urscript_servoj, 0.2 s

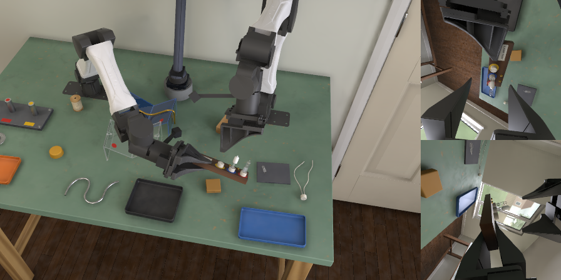R joints 40 36 92 -24 49 51, 412 175 146, 14 97 -18, -48 23 85, 15. L joints 10 -10 99 64 97 94, 384 219 211, 47 4 -88, -88 9 -46, 75. Camera 1070 277 1012, -65 -9 -76, -17 98 3
servoj([0.6981, 0.6304, 1.5992, -0.4188, 0.8570, 0.8848]) # right
rq_move(202) # right
servoj([0.1751, -0.1772, 1.7240, 1.1184, 1.6878, 1.6399]) # left
rq_move(0) # left

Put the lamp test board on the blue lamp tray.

servoj([0.6981, 0.6305, 1.5990, -0.4188, 0.8582, 0.8854]) # right
rq_move(237) # right
servoj([0.1751, -0.1771, 1.7242, 1.1146, 1.6878, 1.6402]) # left
